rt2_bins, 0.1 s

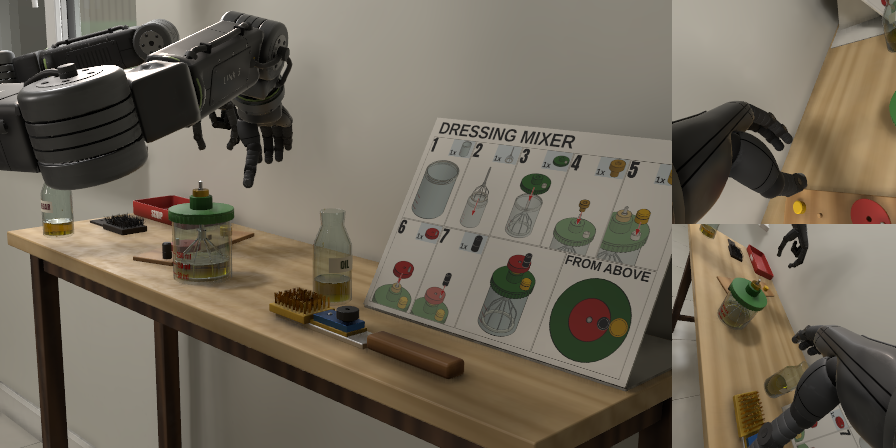R 446 -318 209, 7 7 -100, 70 71 10, 81, tips 13 -25 94, 17 104 95, 3 104 96, -11 105 93, -24 99 76. L 646 62 198, 1 0 -100, -80 60 0, 35, tips 13 -15 105, 20 -63 105, 5 -63 105, -8 -34 55, -18 -33 50. Base. Camera -256 -1255 394, 65 73 -21, 74 -67 1

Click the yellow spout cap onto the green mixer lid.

0 128 128 128 128 128 128 0 128 128 128 128 128 128 128 128 128 128 128 128 128 128 128 139 139 119 128 129 138 144 128 128 128 128 128 128 128 128 128 128 128 128 128 128 128 128 128 128
